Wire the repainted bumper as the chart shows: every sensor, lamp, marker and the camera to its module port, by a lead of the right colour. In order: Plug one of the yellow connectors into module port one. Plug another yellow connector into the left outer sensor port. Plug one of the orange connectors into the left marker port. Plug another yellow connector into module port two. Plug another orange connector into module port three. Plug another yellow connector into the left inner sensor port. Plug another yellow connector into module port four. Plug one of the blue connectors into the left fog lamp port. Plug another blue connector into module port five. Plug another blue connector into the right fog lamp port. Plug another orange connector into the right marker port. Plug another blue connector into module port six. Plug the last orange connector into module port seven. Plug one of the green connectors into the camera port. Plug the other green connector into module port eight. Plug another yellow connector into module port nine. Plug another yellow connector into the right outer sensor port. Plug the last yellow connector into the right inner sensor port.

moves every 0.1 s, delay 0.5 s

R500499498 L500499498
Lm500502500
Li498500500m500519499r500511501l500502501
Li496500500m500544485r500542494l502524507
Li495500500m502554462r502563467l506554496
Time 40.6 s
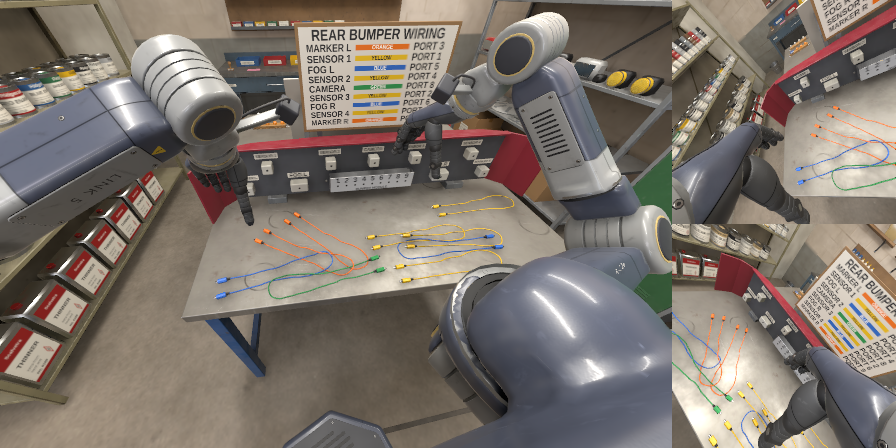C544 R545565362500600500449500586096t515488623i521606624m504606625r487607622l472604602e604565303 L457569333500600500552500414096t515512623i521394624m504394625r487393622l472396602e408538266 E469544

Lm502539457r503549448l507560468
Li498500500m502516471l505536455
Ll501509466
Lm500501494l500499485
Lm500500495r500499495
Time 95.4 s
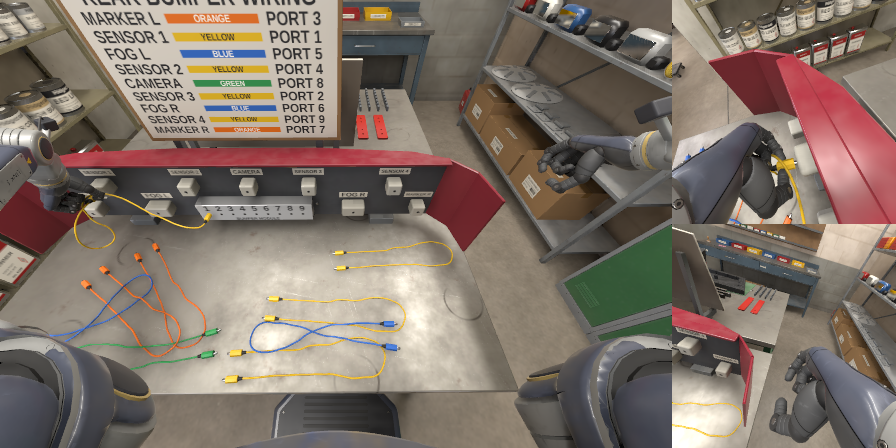C552 R611584342463593506516500599015t517526606i517568607m506543574r490541565l479540559e623586254 L338618359520592533596474513002t514465606i519443609m506454563r490457555l478458550e382553272 E500552

L503499501
L503499499
L502499499
L502498502
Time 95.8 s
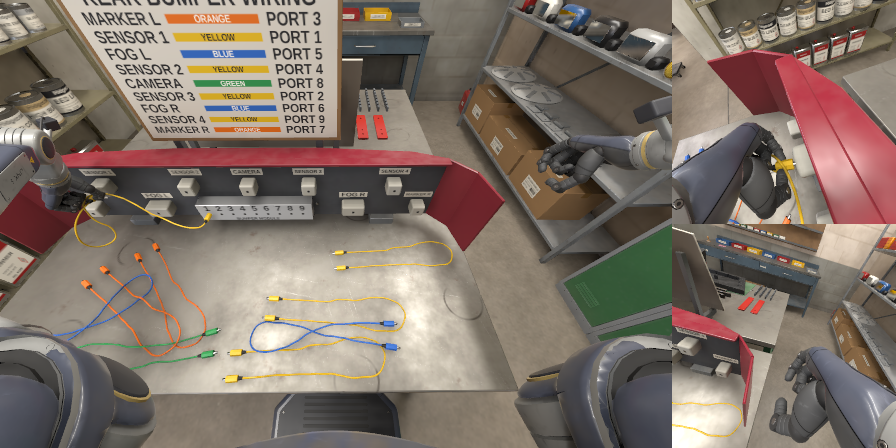C552 R611584343463593506516500599015t517526606i517568607m506543574r490541565l479540559e623586254 L337618360520592534596474513001t513465605i518443608m506454563r490457555l478458550e382554274 E500552

L503498504
hold
L503499504
hold
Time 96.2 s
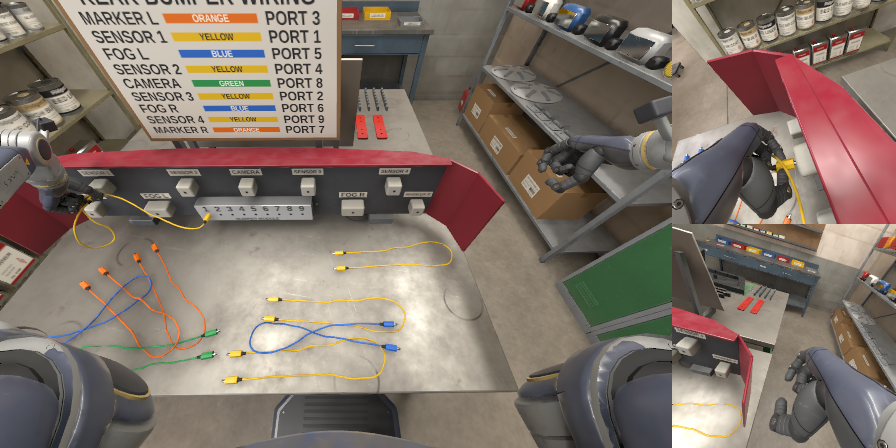C552 R611584342463593506516500599015t517526606i517568607m506543574r490541565l479540559e623586254 L337618358520592534596474513001t514465606i519443608m506454563r490457555l478458550e381553271 E500552

hold
hold
L504498505497501500500
L505496507494501500500
L505496509494501500500
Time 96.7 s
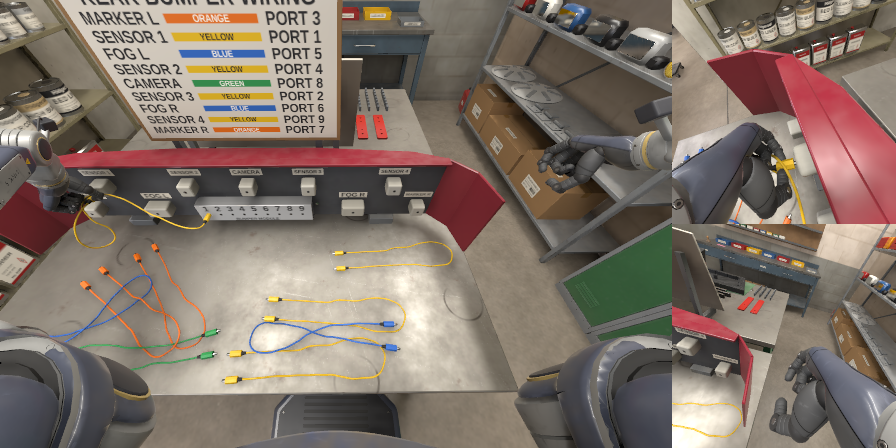C552 R611584342463593506516500599015t517526606i517568607m506543574r490541565l479540559e623586254 L337618359520592534596474513001t514465606i519443608m506454563r490457555l478458550e381553272 E500552

L505497510495500500500
L506497510498497500500
L506498509502496501500
L505499508504504501500
L502499508505513500500
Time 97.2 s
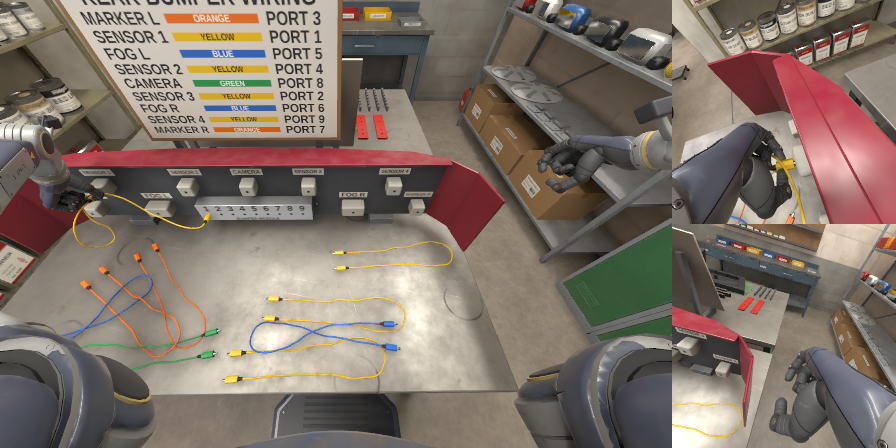C552 R611584342463593506516500599015t517526606i517568607m506543574r490541565l479540559e623586254 L338618359521594528596475514001t513465606i519443608m506454563r490457555l478458550e383553275 E500552

L502500506507511499500
L503500506510504500500
L505500506510498500500
L506500507508495499500
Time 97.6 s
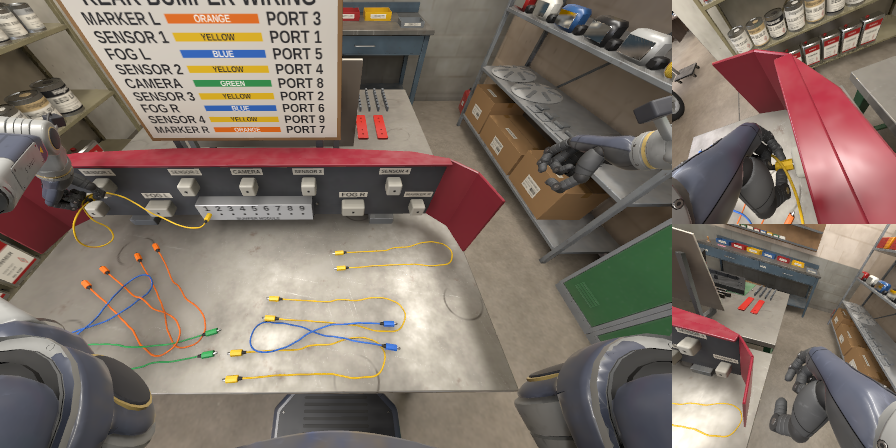C552 R611584343463593506516500599015t517526606i517568607m506543574r490541565l479540559e623586254 L338618360519594527595476519001t513464605i519442608m506454563r490457555l478458550e385553279 E500552

L507499507502493499500
L507498507497493500500
L505497506494499500500
L504497505494506500500
